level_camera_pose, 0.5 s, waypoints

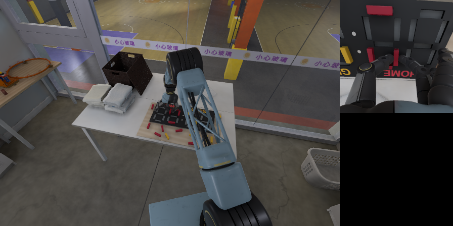R 3 883 861, 0 100 1, -97 0 24, 10, tips 0 -19 176, 30 111 168, 0 15 179, -30 112 168. Camera 928, 0 73 68, 100 0 0
R501721465500600501403500524010t500500500i500500500m500500500r500500500

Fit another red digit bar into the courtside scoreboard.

R501721465500600501403500524019t500495500m500505500r500496502
